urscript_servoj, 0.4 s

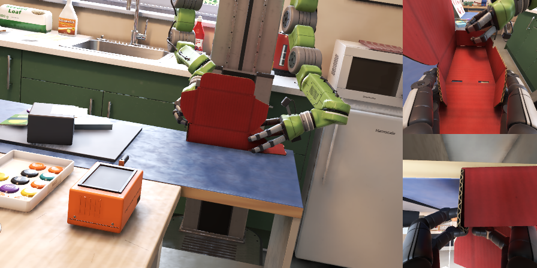R joints -24 -36 20 104 140 41 114, 472 -102 48, 85 6 -53, -8 100 0, 20, tips 18 -15 130, 18 20 129, -18 11 128, -18 -11 128. L joints 19 -14 45 46 101 -119 22, 445 91 27, 7 -89 -45, -100 -8 -1, 123, tips 18 73 149, 18 -66 150, -18 -67 151, -18 70 150. Torso joints 807. Base. Camera 1889 55 452, -95 -8 -29, -13 98 14
servoj([-0.4194, -0.6245, 0.3572, 1.8127, 2.4409, 0.7237, 1.9966]) # right
rq_move(215) # right
set_thumb([0.018, -0.015, 0.130]) # right
set_index([0.018, 0.020, 0.129]) # right
set_middle([-0.018, 0.011, 0.128]) # right
set_ring([-0.018, -0.011, 0.128]) # right
servoj([0.3258, -0.2477, 0.7887, 0.8043, 1.7560, -2.0686, 0.3801]) # left
rq_move(7) # left
set_thumb([0.018, 0.073, 0.149]) # left
set_index([0.018, -0.066, 0.150]) # left
set_middle([-0.018, -0.067, 0.151]) # left
set_ring([-0.018, 0.070, 0.150]) # left
set_torso([0.807])
set_base([0.000, 0.000, 0.0000])

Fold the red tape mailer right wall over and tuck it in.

servoj([-0.4007, -0.6311, 0.3564, 1.8140, 2.4634, 0.7069, 1.9785]) # right
rq_move(252) # right
set_thumb([0.018, -0.007, 0.126]) # right
set_index([0.018, 0.008, 0.124]) # right
set_middle([-0.018, 0.001, 0.124]) # right
set_ring([-0.018, -0.001, 0.124]) # right
servoj([0.3235, -0.2395, 0.7889, 0.7966, 1.7562, -2.0709, 0.3896]) # left
rq_move(0) # left
set_thumb([0.018, 0.073, 0.146]) # left
set_index([0.018, -0.084, 0.143]) # left
set_middle([-0.018, -0.074, 0.147]) # left
set_ring([-0.018, 0.069, 0.150]) # left
set_base([0.000, 0.000, 0.0001])
